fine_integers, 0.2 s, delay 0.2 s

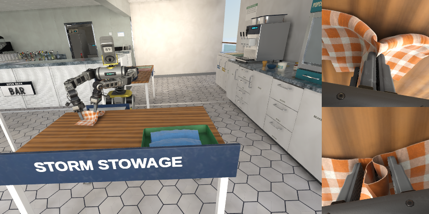R 577 -130 815, -2 16 -99, -99 -13 0, 39. L 582 -15 873, 0 -29 -96, 100 -2 0, 2. Base. Camera 1818 557 1377, -93 -4 -38, -2 100 -6
57679,-12987,81467,-22763,19978,1803,3892,58220,-1511,87300,20832,20381,-3109,178,0,0,0

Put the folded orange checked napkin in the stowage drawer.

57255,-12991,81164,-22554,20206,1773,4891,58260,-1519,87271,20831,20384,-3111,0,3,-1,0
